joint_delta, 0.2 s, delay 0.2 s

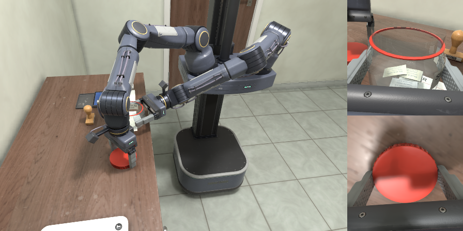R joints 51 60 45 51 -58 76 -141, 540 -543 14, 0 0 -100, -78 -62 0, 89. L joints -41 103 39 57 -14 -36 135, 383 -505 63, 41 -91 -9, -91 -42 0, 95. Torso joints 523. Camera 1092 -479 630, -76 15 -63, 16 99 3

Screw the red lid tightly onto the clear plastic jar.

R497488502500506511499490 L500500500501500499500491
